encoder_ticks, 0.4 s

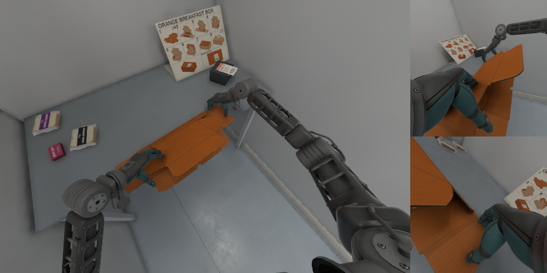R joints 42 40 -35 75 65 -63 -24, 657 -298 817, 1 0 -100, 80 60 1, 78, tips 15 1 125, 21 94 125, 4 94 125, -12 95 122. L joints 11 24 -18 127 49 -77 10, 446 66 900, -6 -38 -92, -81 56 -17, 95, tips 15 8 124, 21 -101 126, 4 -102 125, -13 -102 122. Torso joints 289. Base. Camera 222 -28 1436, 45 -20 -87, -41 -91 0
2526,2499,1654,2905,2793,1336,1775,78,15,1,125,21,94,125,4,94,125,-12,95,122,2175,2325,1838,3492,2602,1171,2159,95,15,8,124,21,-101,126,4,-102,125,-13,-102,122,289,0,0,2048

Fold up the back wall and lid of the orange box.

2510,2502,1652,2910,2790,1345,1779,81,17,-1,125,21,95,125,4,95,126,-12,95,122,2168,2328,1836,3497,2601,1168,2160,91,15,8,124,21,-98,126,4,-102,125,-12,-102,122,288,0,0,2048
